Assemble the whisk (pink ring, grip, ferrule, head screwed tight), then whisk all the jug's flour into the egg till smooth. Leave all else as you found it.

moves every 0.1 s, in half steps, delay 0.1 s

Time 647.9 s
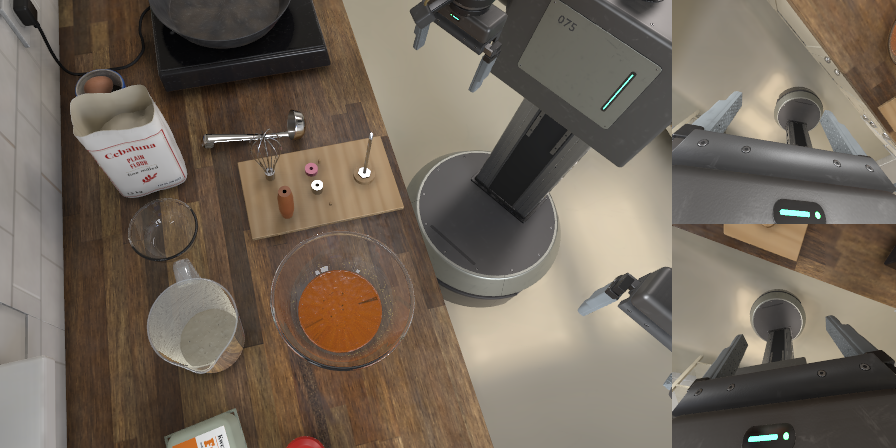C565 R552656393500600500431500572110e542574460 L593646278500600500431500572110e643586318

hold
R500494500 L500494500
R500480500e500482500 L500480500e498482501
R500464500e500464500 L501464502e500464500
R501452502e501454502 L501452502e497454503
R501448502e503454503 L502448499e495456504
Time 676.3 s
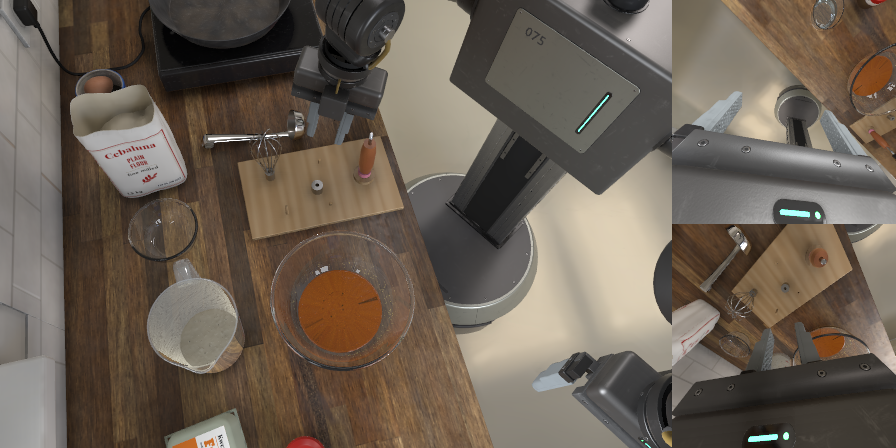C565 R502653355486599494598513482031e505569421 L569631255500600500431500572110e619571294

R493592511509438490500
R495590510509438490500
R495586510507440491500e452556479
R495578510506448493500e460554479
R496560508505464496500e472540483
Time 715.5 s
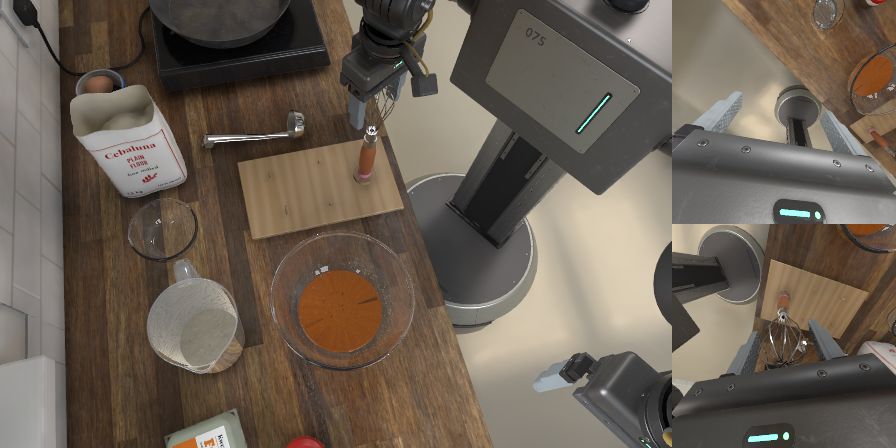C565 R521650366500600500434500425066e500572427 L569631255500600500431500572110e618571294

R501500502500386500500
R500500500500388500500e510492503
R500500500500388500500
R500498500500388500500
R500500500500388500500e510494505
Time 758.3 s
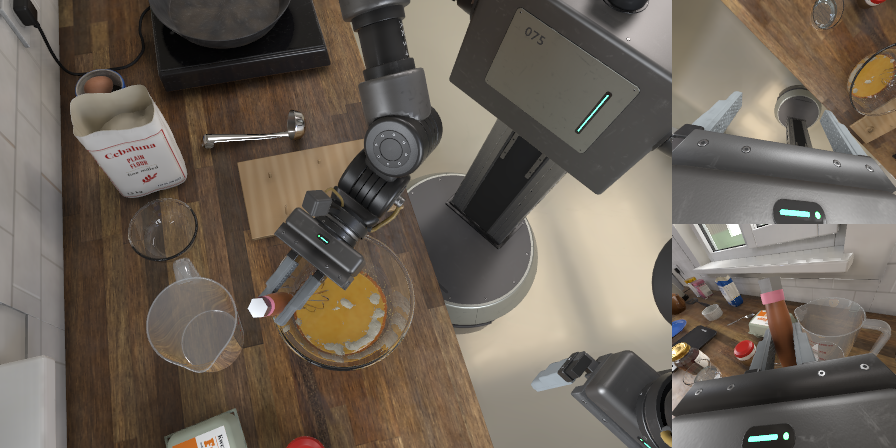C565 R484655289438526426423500564024e511589380 L568631255500600500431500572110e618571294

hold
hold
hold
hold
hold
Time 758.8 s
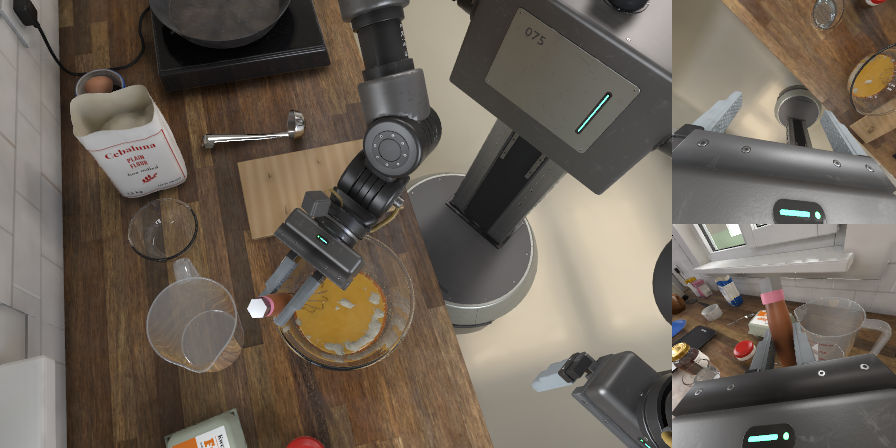C565 R484655289438526426423500564024e511589381 L569631255500600500431500572110e618571294

hold
hold
hold
hold
hold
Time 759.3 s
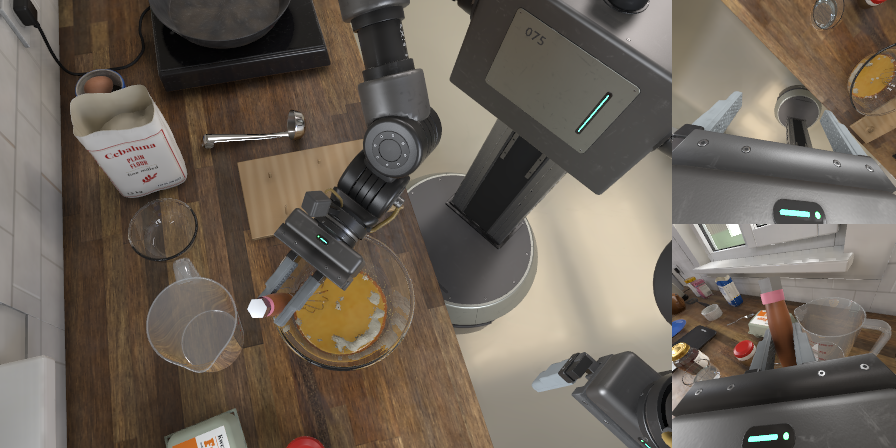C565 R484655289438526426423500564024e511589381 L569631255500600500431500572110e618571294

hold
R537500520
R571502531
R577500499
R555502458
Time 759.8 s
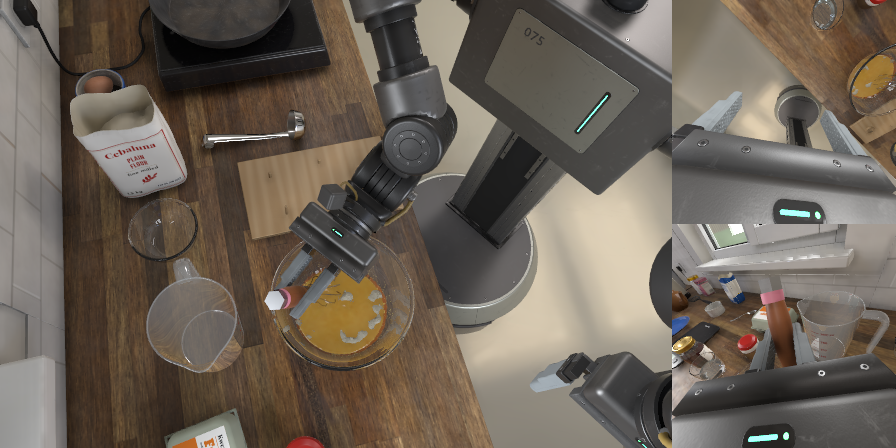C565 R489656292439526425423500563024e515588379 L568631255500600500431500572110e618571294

R508504446
R465502464
R453498511
R472496551
R522492558
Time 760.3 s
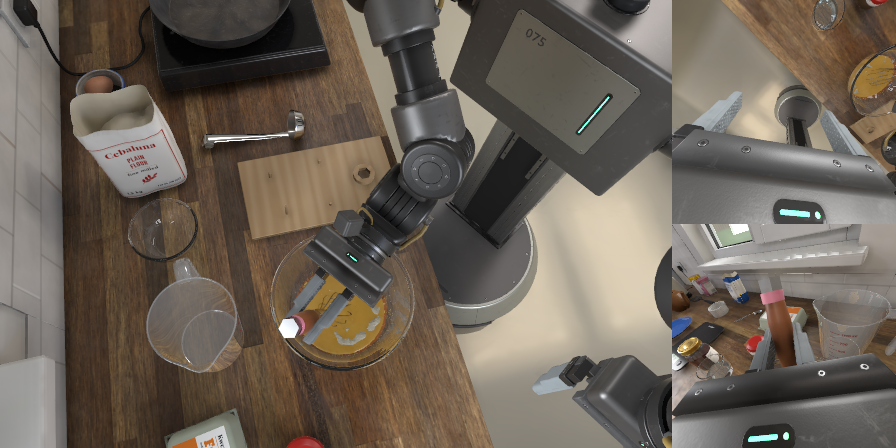C565 R492657285438526426423500564024e517591375 L568632254500600500431500572110e619571294

R564492536
R575494483
R557500436e536530454
R506504423e495542470
R456506439
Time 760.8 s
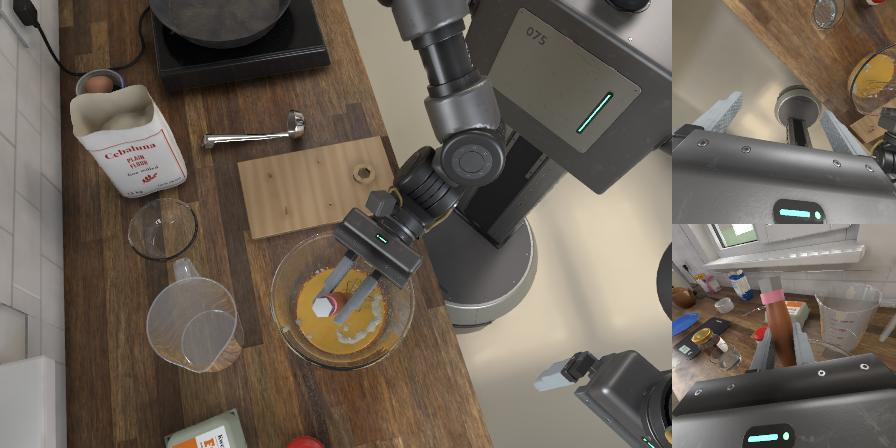C565 R504655287438526426423500564024e523590371 L569631255500600500431500572110e618571294

R435502486
R447500530498498501500
R492498548
R533496537
R550496492
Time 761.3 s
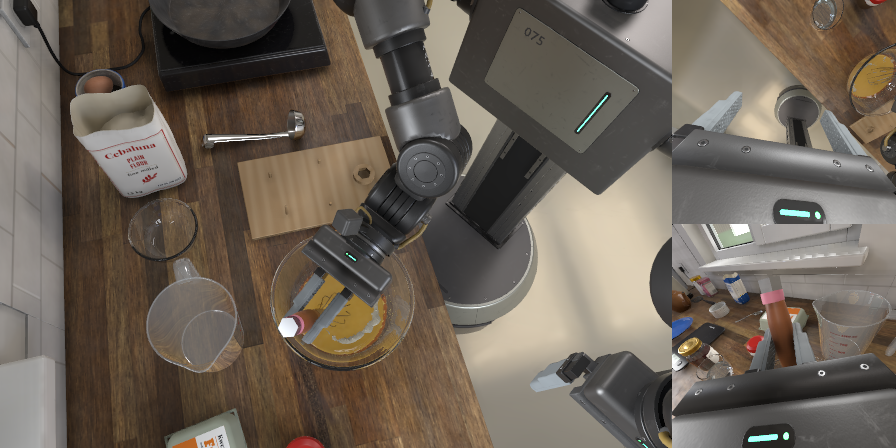C565 R494656285439525425423500563024e515592375 L568631255500600500431500572110e618571294

R539496449
R493498434
R446498445e498510494
R423498494e485486518
R431496543e475468537
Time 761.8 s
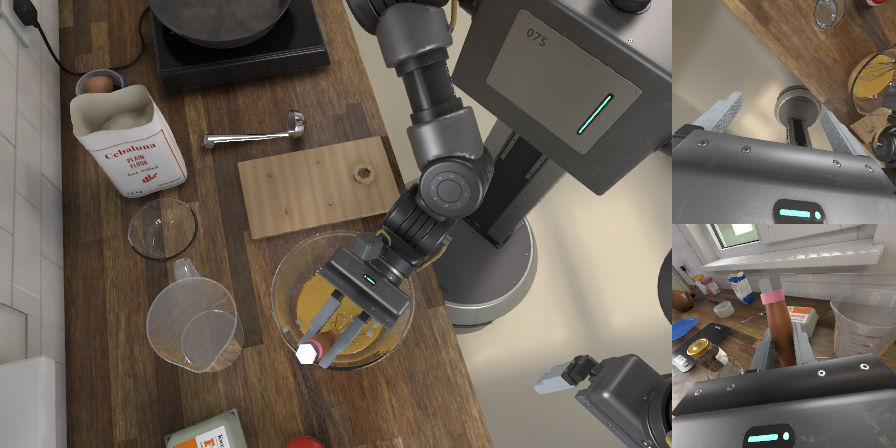C565 R496656275438526426423500564024e520595369 L569631254500600500431500572110e619571294

R474498569e484464538
R521502567
R548502525
R548500480
R511500455
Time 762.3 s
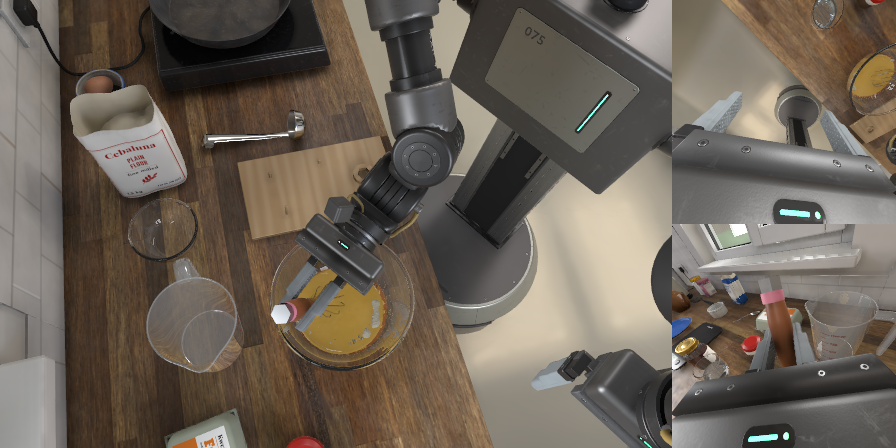C565 R491656287439525425423500563024e520588375 L568631255500600500431500572110e618571294

R469500458
R443496502
R441494548
R478494572
R523494573
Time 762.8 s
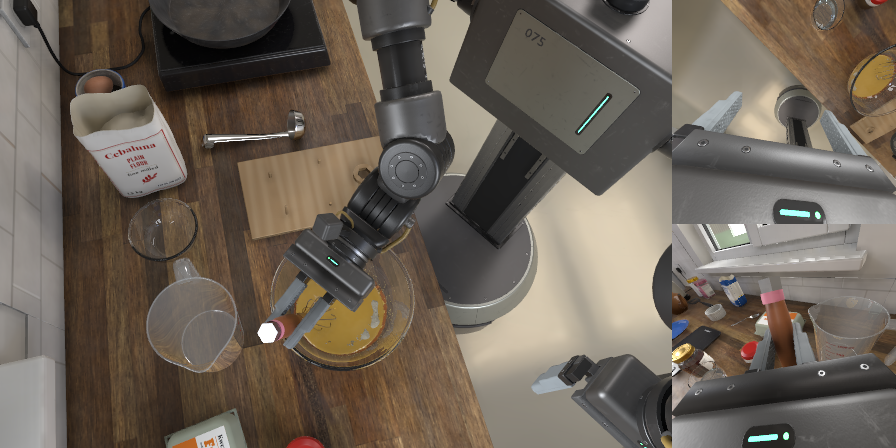C565 R486656284438526425423500564024e516589376 L568631255500600500431500572110e618571294

R570496544
R595498509e553500463
R590500460e553522448
R561500422e530542448
R508502407e491552465
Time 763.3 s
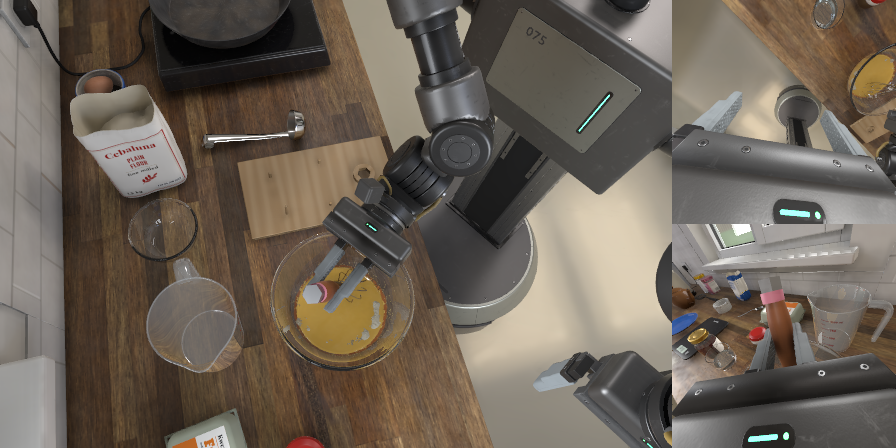C565 R500655293439526425423500563024e523587374 L569631255500600500431500572110e619571294

R456502416e467544487
R415500455e471510509
R403498502e486476525
R425494556e480458544
R461494591e471456555
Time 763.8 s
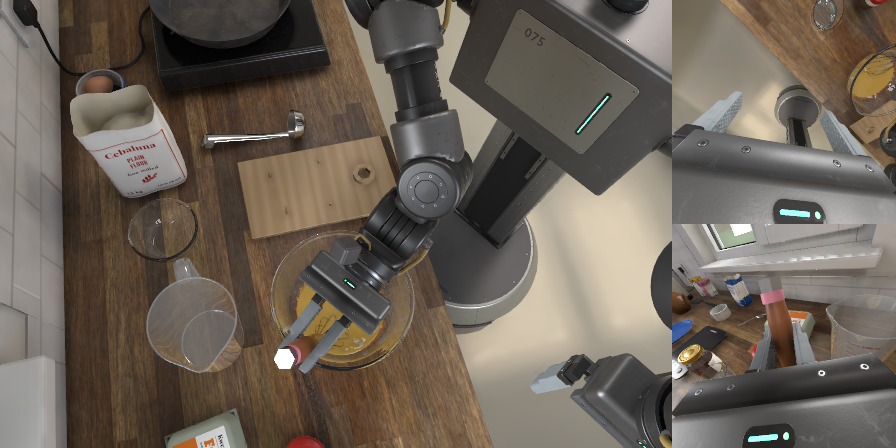C565 R490656276438525426423500564024e520593371 L568631255500600500431500572110e618571294

R512496596e494458541
R556500577e517474511
R589500527e536500476
R597498475e538526454
R570500429e531538450
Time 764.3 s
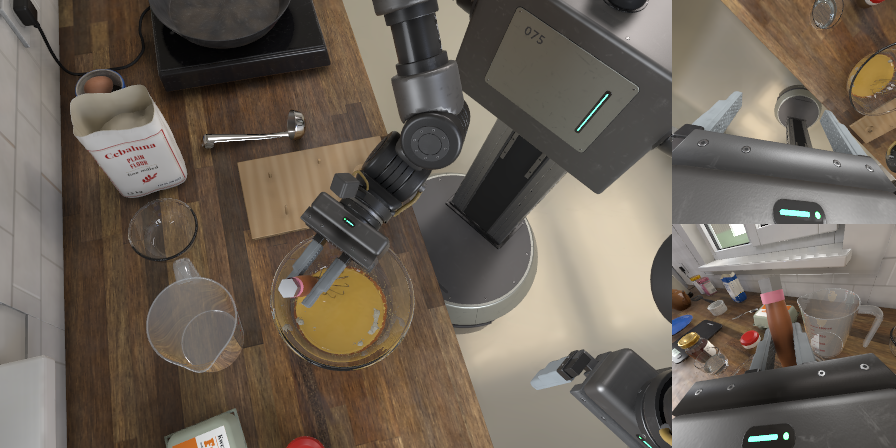C565 R495655295439526425423500563024e520585377 L568631255500600500431500572110e618571294

R523500406
R465500413
R425498441e472520500
R406498494e469490524
R412496543e471466543
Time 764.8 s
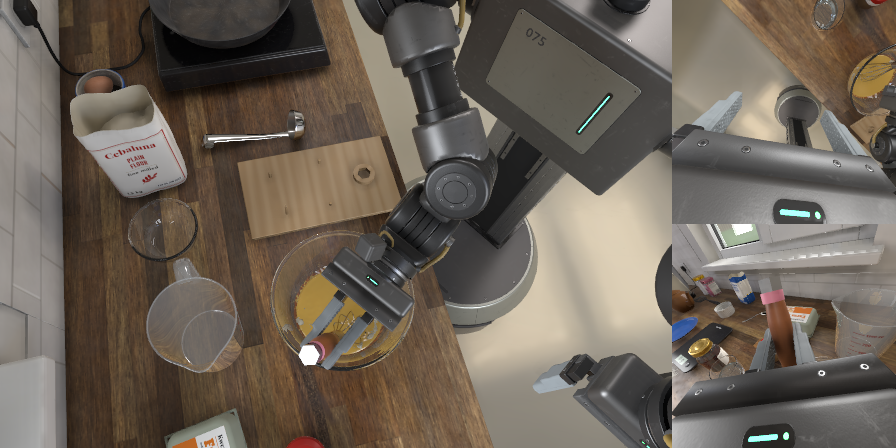C565 R497656275438526426423500564024e522594369 L569631255500600500431500572110e619571294

R450496583e476456551
R496496599e489456545
R549498580e509472518
R587498545e529494487
R595500486e536522459
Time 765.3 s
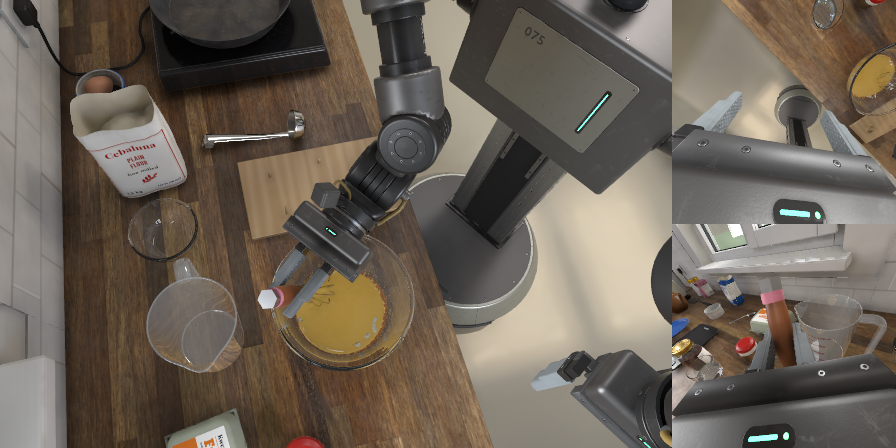C565 R489655293439526425423500563024e518585379 L568631255500600500431500572110e618571294

R582498446e541532449
R549502454
R517500483
hold
hold
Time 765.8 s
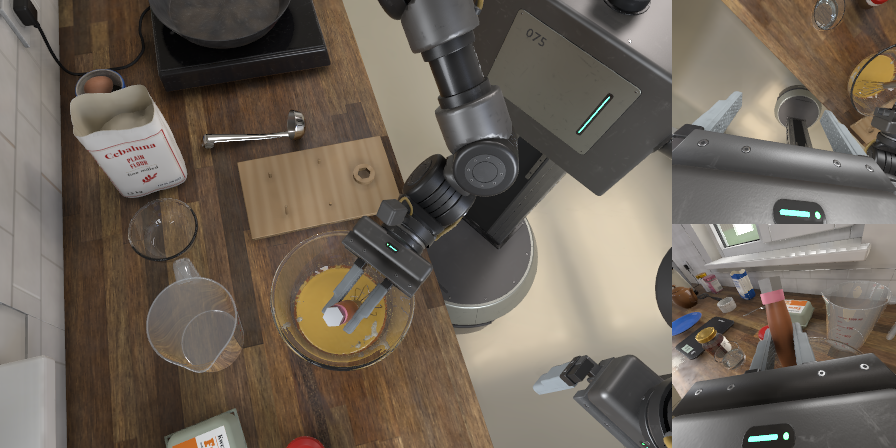C565 R506656287438526426423500564024e526590370 L569632254500600500431500572110e618571294

hold
hold
R504498499
R504498499
hold
